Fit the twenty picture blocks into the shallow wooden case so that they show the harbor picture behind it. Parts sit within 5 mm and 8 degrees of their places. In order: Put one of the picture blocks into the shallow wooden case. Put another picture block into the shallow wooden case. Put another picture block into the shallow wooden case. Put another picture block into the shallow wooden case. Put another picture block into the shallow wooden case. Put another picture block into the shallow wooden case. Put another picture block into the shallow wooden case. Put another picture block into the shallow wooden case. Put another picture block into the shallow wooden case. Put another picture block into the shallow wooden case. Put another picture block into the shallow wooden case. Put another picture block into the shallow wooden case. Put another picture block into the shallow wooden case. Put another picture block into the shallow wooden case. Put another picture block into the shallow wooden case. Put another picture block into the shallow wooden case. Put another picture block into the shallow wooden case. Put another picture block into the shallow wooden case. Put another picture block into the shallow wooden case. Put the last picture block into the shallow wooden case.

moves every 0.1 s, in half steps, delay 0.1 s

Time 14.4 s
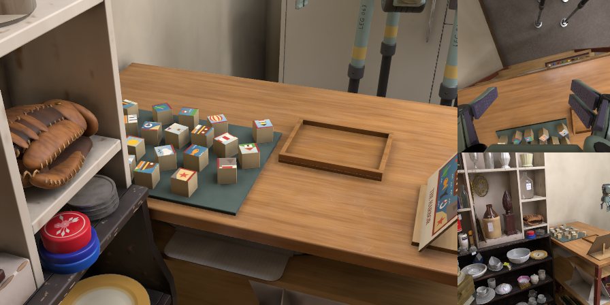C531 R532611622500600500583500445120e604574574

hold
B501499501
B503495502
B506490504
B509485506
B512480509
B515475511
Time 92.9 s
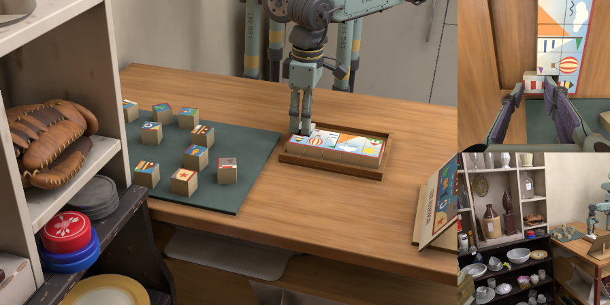C531 R540648533500600500465500406039e610587590

hold
hold
hold
R500500500496500501500
R501498502477500508500
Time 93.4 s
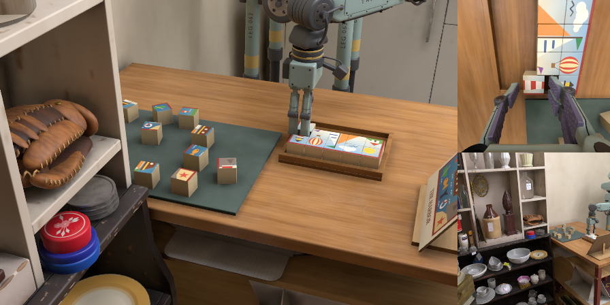C531 R540648533500600500465500406054e610587590

R503494505458500516500
R503498501453500519500
R496504491459500515500
R489506476475500509500
R486504468
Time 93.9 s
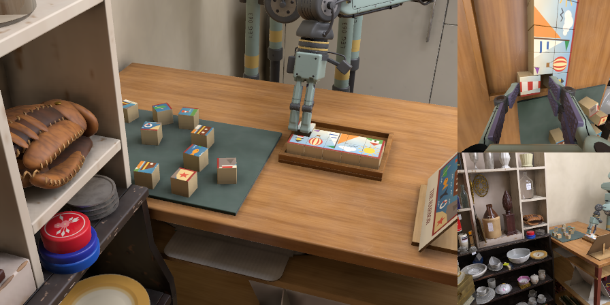C531 R540648532489594468467466412054e619591605

R490502473
R494500483
hold
hold
hold
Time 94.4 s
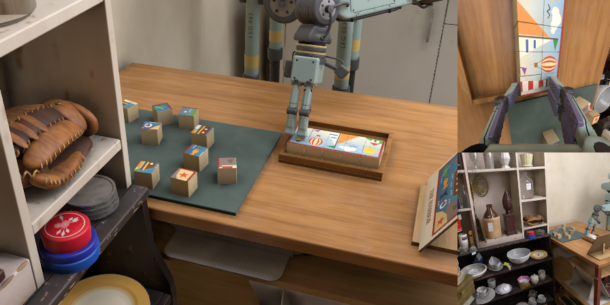C531 R538649527488593466468464413054e618592602

R502482499506500498500
R498464501514502496500
R484460505521512491500
R464466511524526489489
R433472522525550486500
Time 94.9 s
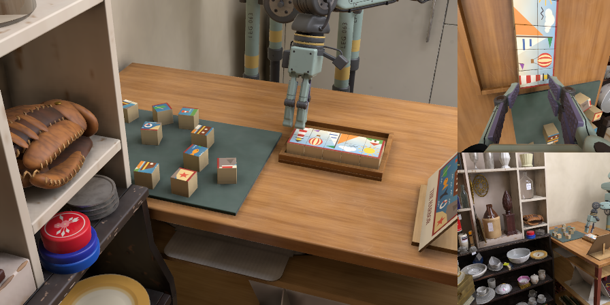C531 R537643527490596474464472411054e615588598

R405476533524570482500e430488412
R390484541520580482500
R384488542515586483500
R385496544508586487500
R385504547503586491500
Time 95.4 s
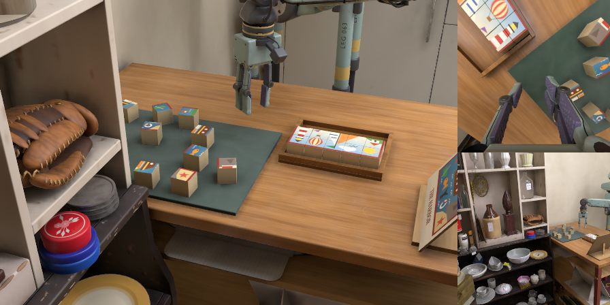C531 R511637537498600498413497452043e597585577

R387514547502582496500
R391518545500576500500
R399520540501562502500
R413520535498546501500
R443516523498524501500
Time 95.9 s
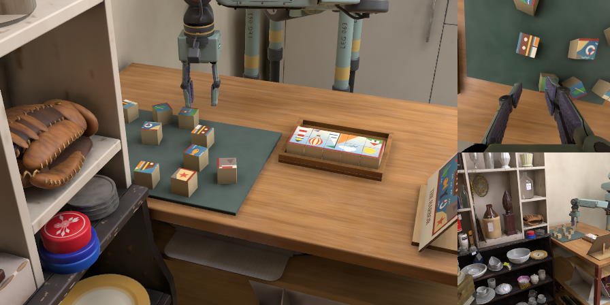C531 R483641548501600500401501515043e574586562

R470508512
R489502502501500502500
R497500499501500502500
R500500500
hold
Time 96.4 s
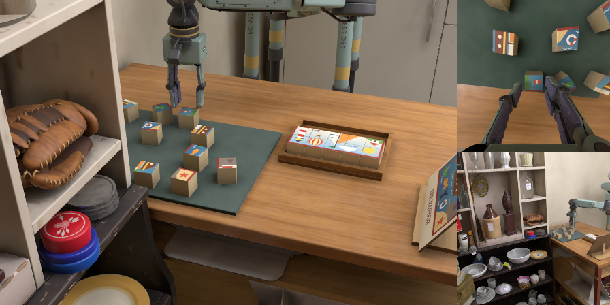C531 R477643551500600500403500523043e567587559

hold
hold
R500518500
R500534500e501520494
R500532500e501522494
R500516500500500500489
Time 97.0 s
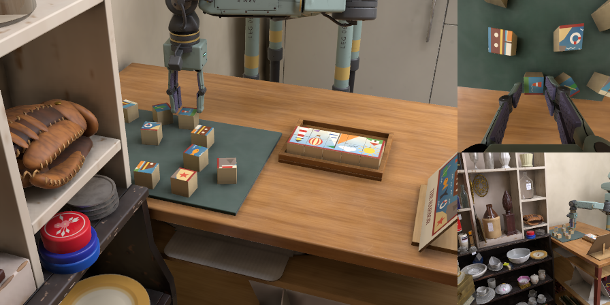C531 R477647551500600500403500523043e567589559

R500504500
R499502498
hold
hold
hold
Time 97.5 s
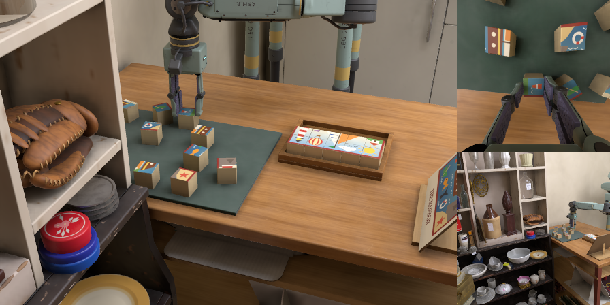C531 R477648551500600500403500523037e567591558

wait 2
R500478500
R502454499
R506436498500502500500
R517436496500508500500
R548452490500524500500
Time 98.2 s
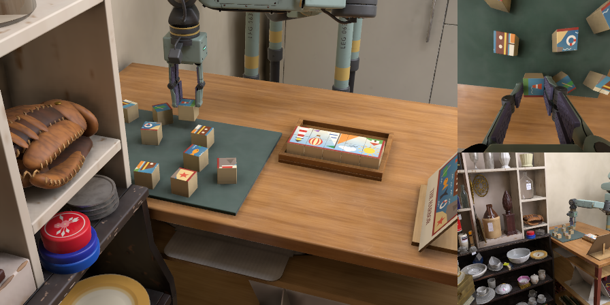C531 R477641550500600500403500523037e567587559

R583474481500542500500
R612490477502556499500
R621494473502560499500e599524545
R626496473499564498500e599508560
R627496472499564498500e593488573
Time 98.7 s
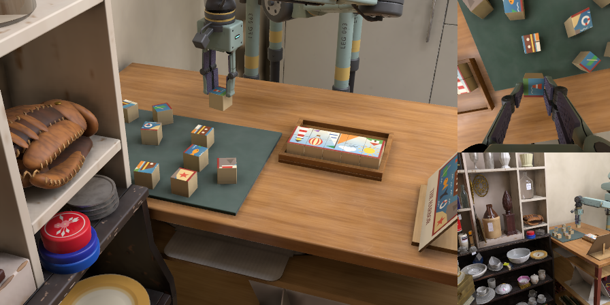C531 R499633546499600500418499558037e586590567

R630498472499566498500e584496574
R627498472502566499500e575496575
R627502472502566499500e569508572
R629504471499566498500e558498574
R628508473499566498500e553508570
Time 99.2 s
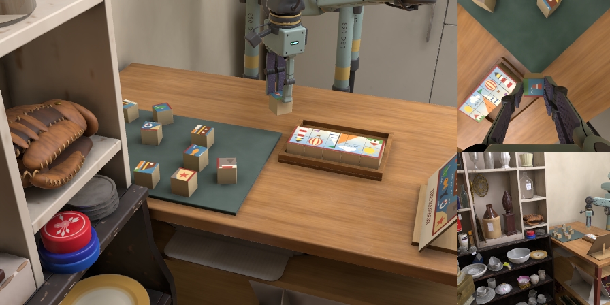C531 R532633538499600500463499593037e607590586

R627508472499566498500e542494568
R626510473499564498500e536504558
R625512471499560498500e528500554
R617512474499550498500e522496548
R598510479499536498500
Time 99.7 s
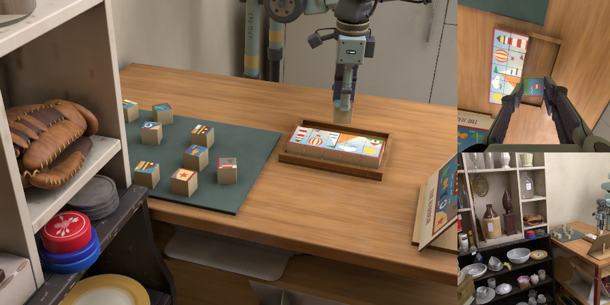C531 R565635531499600500518500598037e618591603

R565506486499520498500
R535504491
hold
R502500499
hold
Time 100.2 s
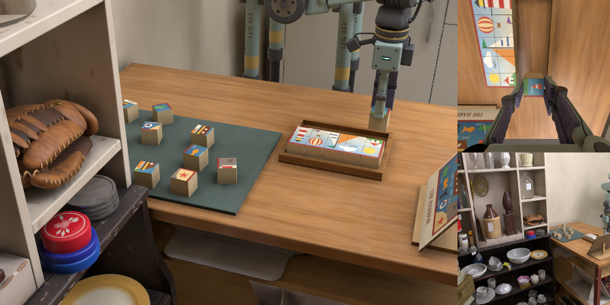C531 R580637528500600500534500594037e621591608

hold
hold
R500522500
R500542500
R500550500
R502540499
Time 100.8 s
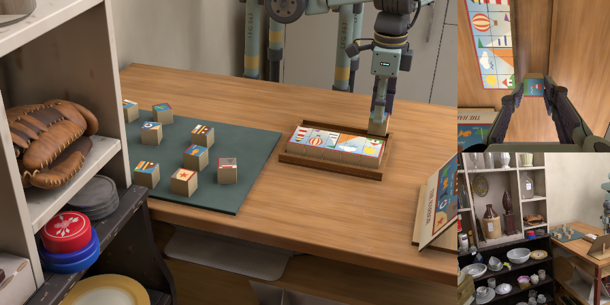C531 R580641528500600500534500594037e621594608

R503528501
R503520498
R503510498
R502506499502502499517
hold
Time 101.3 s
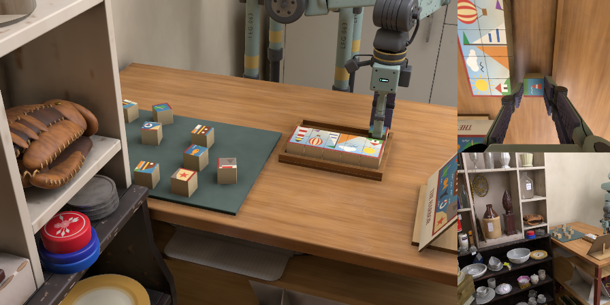C531 R581648528500600500534500594037e622597608

R501502502500500500500
hold
hold
hold
hold
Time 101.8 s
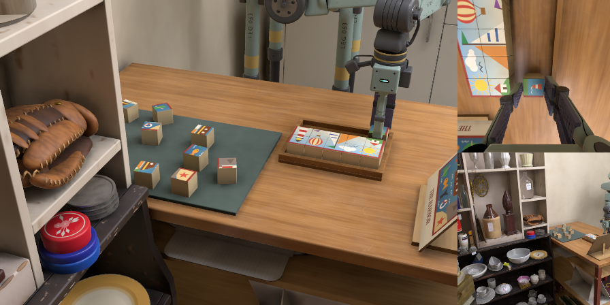C531 R581648528500600500535500594045e622597608

hold
R500498500497500502500
R501496502479500509500
R502496503459500515500
R500500500452500517500
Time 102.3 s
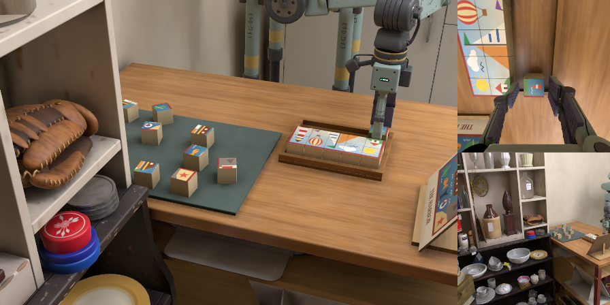C531 R581648528498600495535506594054e624598611

R496504491456500517500
R491506475475500509500
R488504467491500504500
R488500474
R495500484
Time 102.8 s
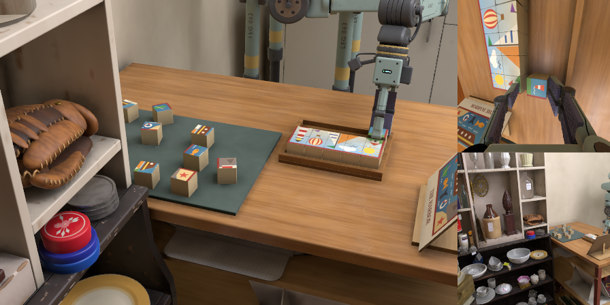C531 R579649524488593466533536587054e628609623

R498500494
hold
hold
R500482500506500498500
R498464501514502496500
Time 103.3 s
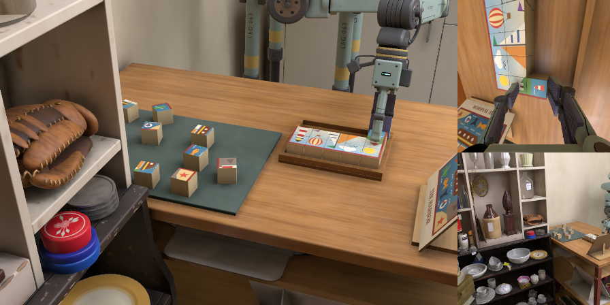C531 R579649522488593467533536588054e628608621

R481460496519508492500
R456468488524516489492
R417478475526530485500
R383482467526544485500
R363484463522550486500
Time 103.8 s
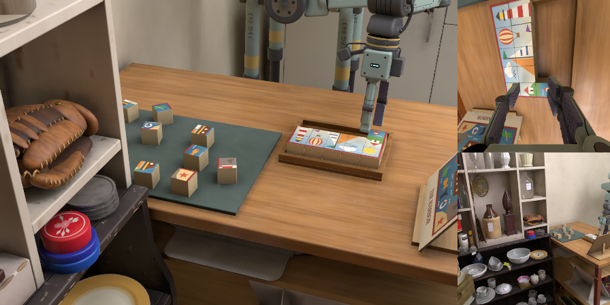C531 R573641520491598482541520589051e621597605

R362486464517552486500
R360490465510554489500
R358492466506554494500
R362496468501552497500
R358498466500554500500
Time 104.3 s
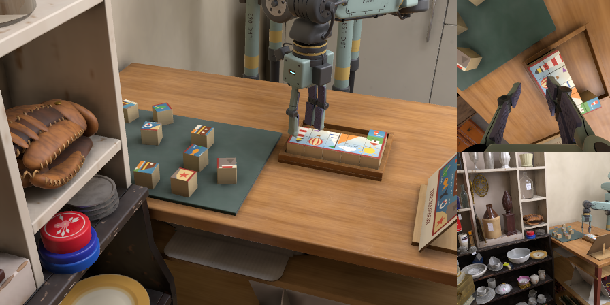C531 R535638510500600500581500559046e597591575

R361504467498554501500
R361506467498554501500
R361510467498552501500
R363512465498552501500
R360516465498552501500
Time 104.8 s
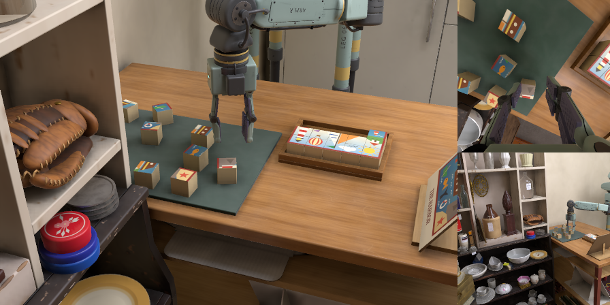C531 R499638502500600501599499515046e567592558

R366518466497548502500
R378518470497538502500
R396516472498528501500
R430510481498516501500
R462508489
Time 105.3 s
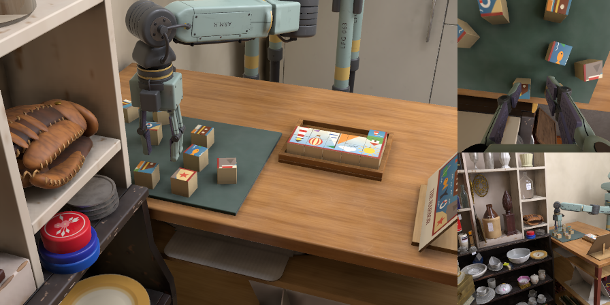C531 R466642494500600501597500477046e532596553

R488504493
hold
hold
hold
R502500499
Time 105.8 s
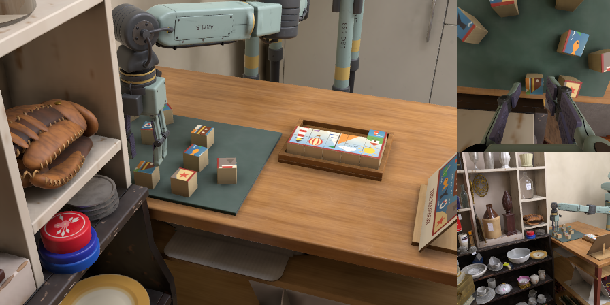C531 R460643493500600501597500474046e526596554

hold
hold
R501518497
R501532497497502499500
R501532497
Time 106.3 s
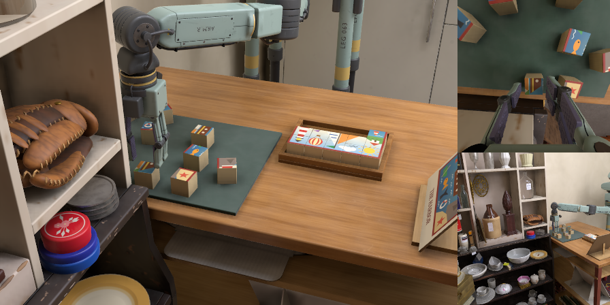C531 R461645493500600500597500474046e526597553

R499516498500500500486
hold
R499502503
hold
R501500502
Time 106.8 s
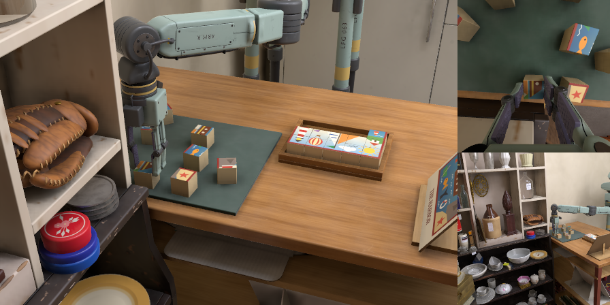C531 R461648493500600500597500474038e527599553

hold
hold
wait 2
R500476500
R501452502
R505434504500498500500
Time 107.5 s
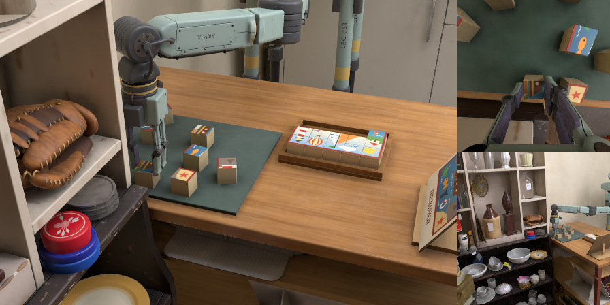C531 R461648493500600500597500474037e527598553

R516434506500494500500
R551454517500478500500
R589476530500464500500
R620490541500452500500
R630492546503446501500
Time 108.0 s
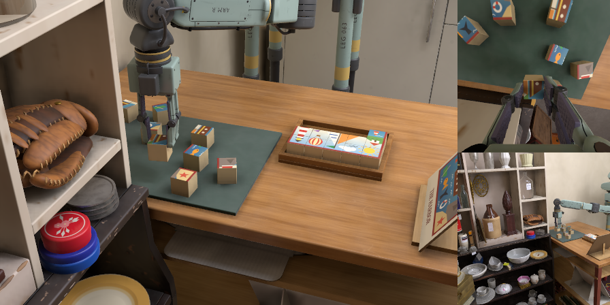C531 R471634496500600499599500488037e539591554

R634496548503442501500
R636496547503444501500
R640498550503442501500
R636500547503444501500
R636504547502444499500
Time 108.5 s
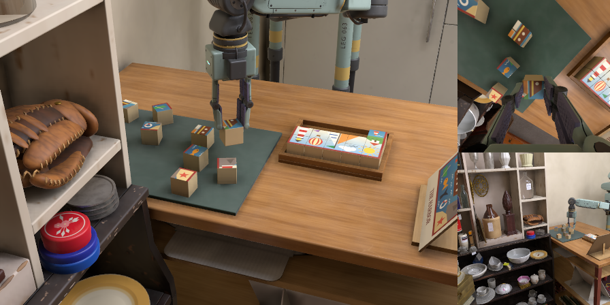C531 R505633508499600499593501536037e576589562

R637504549502442499500
R638506551502442499500
R640508550503442501500
R637512549503444501500
R633514547503448501500
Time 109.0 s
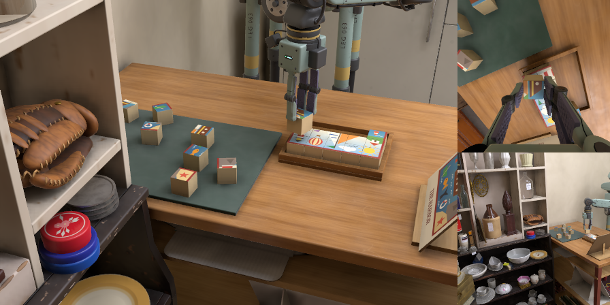C531 R540634521500600499564501577037e604588583

R624512543502456499500
R605510537502468499500
R569508525502484499500
R538504514500494500500
hold
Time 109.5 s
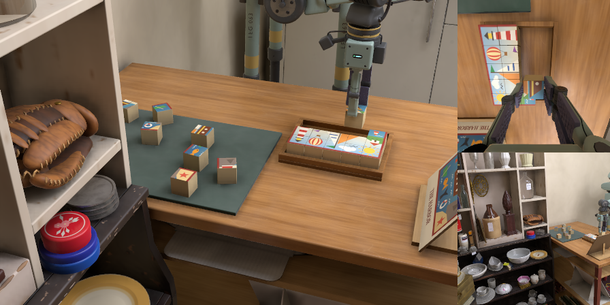C531 R567637530500600500536500593037e619590604

R504500502
hold
hold
hold
R502520499
R503542498
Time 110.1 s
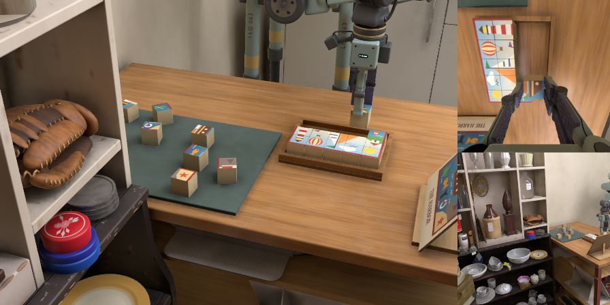C531 R570637532500600500535500594037e620590606

R503550498
R503544498
R503528498
R504518499
R502510499
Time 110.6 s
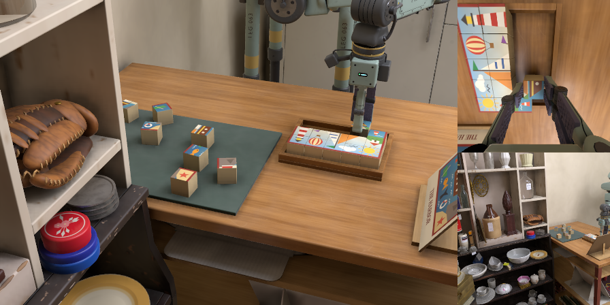C531 R571647531500600500535500594037e621595606

R500506500500500500517
hold
hold
hold
hold
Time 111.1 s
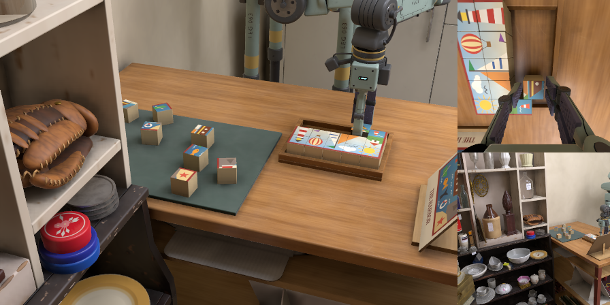C531 R571649531500600500535500594044e621596606

hold
R500500500497500499500
R502496503478500507500
R503494505459500515500
R500496500453500519500
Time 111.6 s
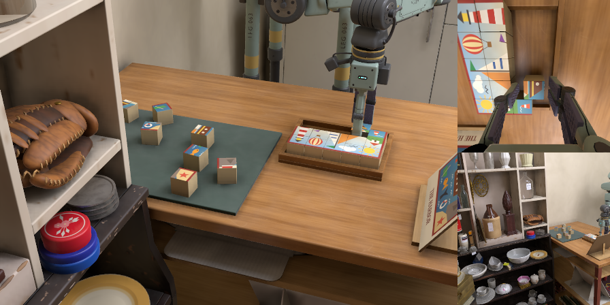C531 R571649531500600498535502594054e623597609

R495504489458500516500
R491506475473500510500
R489502469
R490500473
R494502483
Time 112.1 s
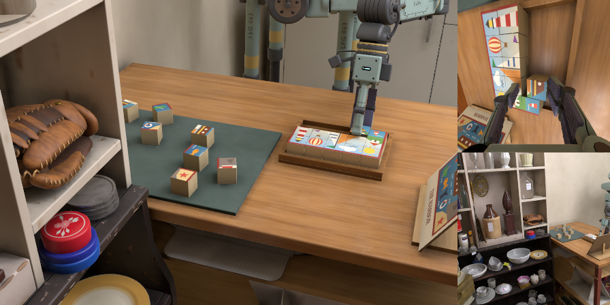C531 R570648528488593466533536587054e628607622

hold
R499500498
hold
hold
R501482502506500498500
R498464501514500496500
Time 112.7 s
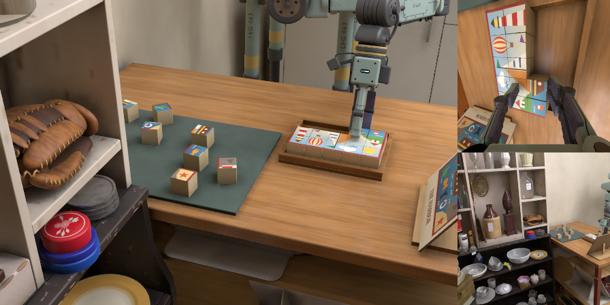C531 R569649525488593466533536588054e627607619

R481460500519500492500
R458468498523500492492
R423476500527500490500
R395480500527502490500
R379484501524502489500
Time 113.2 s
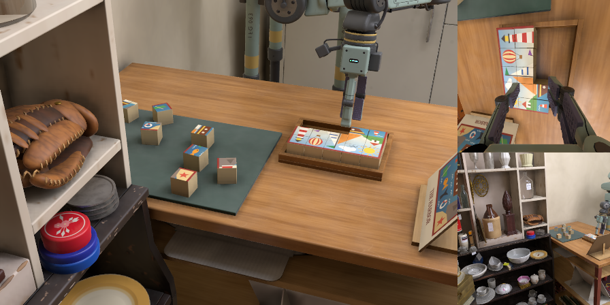C531 R563641525493598481534520592052e620595605

R374486501521502491500
R371490503516500495500
R373498504508500497500
R372504505
R375510505500502500500
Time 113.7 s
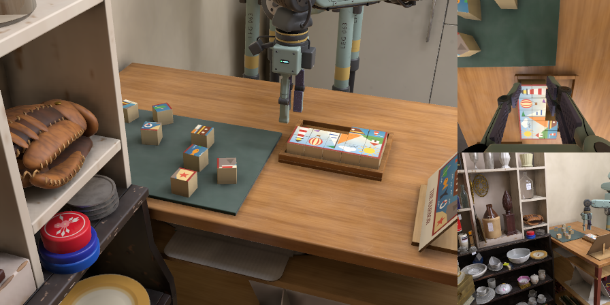C531 R528637526501600500536500593046e600586580

R375514505
R379518505
R388520504499502503500
R402518504
R436512504
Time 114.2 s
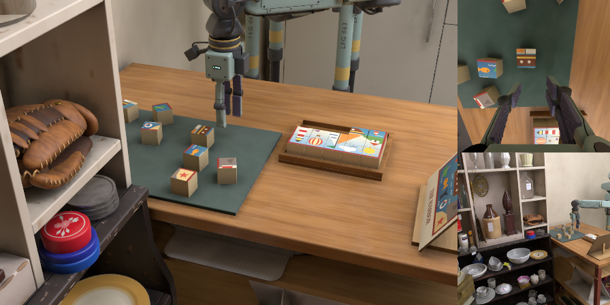C531 R496641527501600500537499593046e578585564

R465506501
hold
R497502499
hold
hold
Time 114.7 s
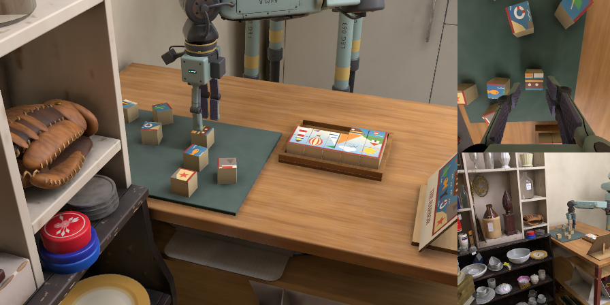C531 R487643528500600500537500593046e571586561

hold
R503516498
R504530499
R504530499
R501516502500500500486
hold
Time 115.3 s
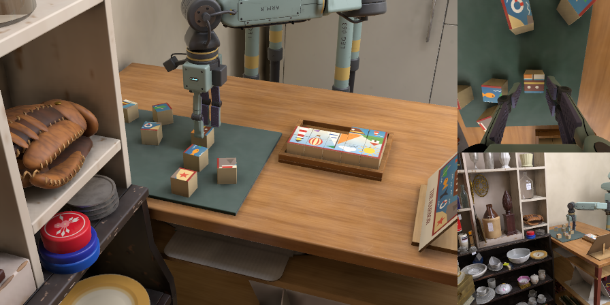C531 R487647528500600500537500593046e572588561

R497502499
R497500499
hold
hold
hold
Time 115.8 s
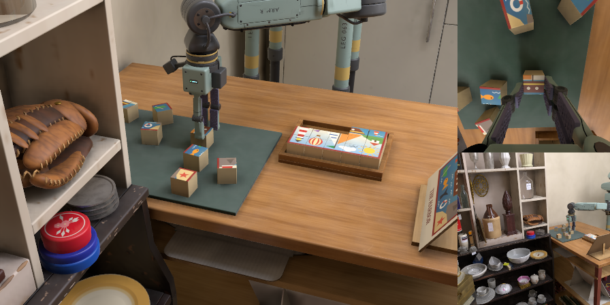C531 R487648528500600500537500593037e572588560

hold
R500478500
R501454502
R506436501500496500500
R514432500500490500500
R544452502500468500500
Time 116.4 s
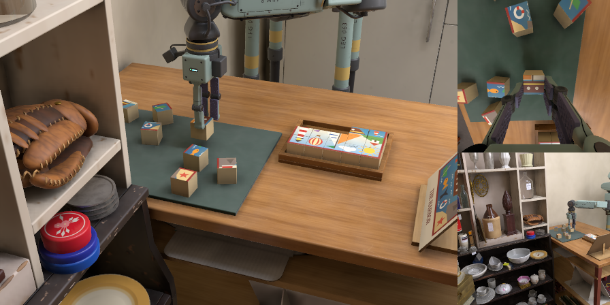C531 R488640528500600500536500593037e572584562

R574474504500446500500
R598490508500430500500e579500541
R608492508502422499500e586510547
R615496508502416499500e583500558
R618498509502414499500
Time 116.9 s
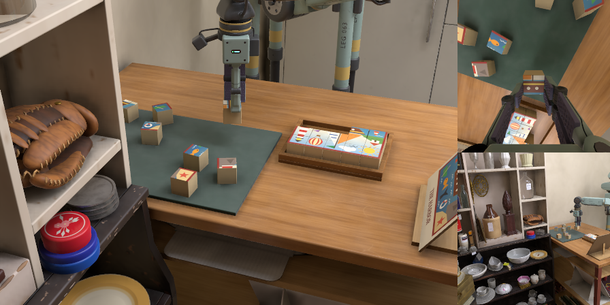C531 R507633529500600499489501599037e587581571

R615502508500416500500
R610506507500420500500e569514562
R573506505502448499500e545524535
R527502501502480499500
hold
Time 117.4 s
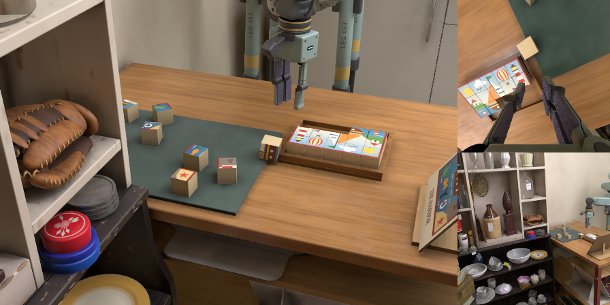C531 R534633531499600499429500570032e605582587

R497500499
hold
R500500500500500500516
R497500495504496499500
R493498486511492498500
